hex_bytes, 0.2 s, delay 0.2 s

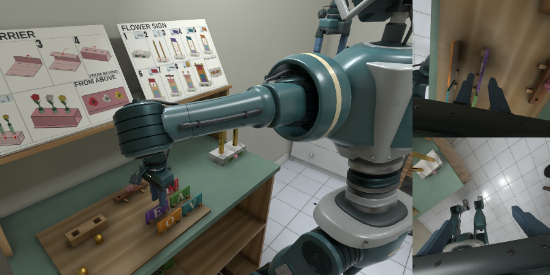R 447 174 980, 0 100 0, 89 0 45, 110. L -145 561 637, 0 100 1, -74 -1 67, 28. Base. Camera 639, 0 47 88, 100 -1 0

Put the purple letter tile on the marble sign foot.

80080080080080080000080280583D800800800BF9800800800
